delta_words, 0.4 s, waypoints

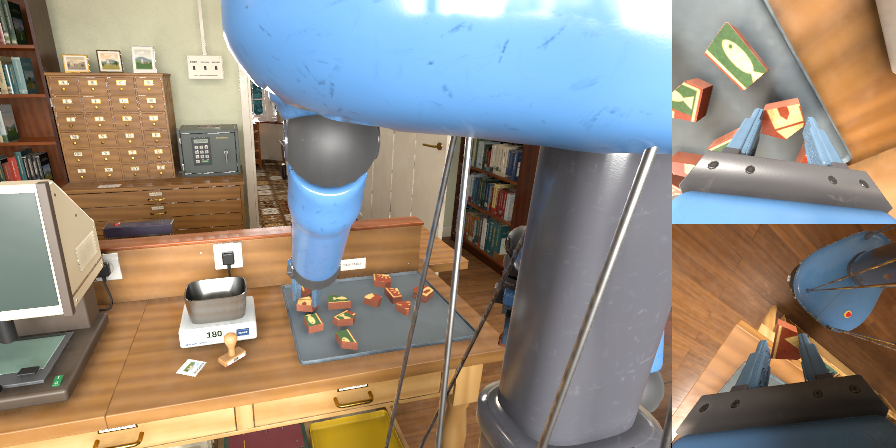R 399 546 784, 0 100 0, -43 0 -90, 41. L -84 602 1037, 0 100 0, -86 0 50, 58. Base. Camera 642, 0 34 94, 100 0 0

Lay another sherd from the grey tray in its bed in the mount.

R right 0 close 10 L right 1 up 48 near 44 ccw 6 close 10 B500500500
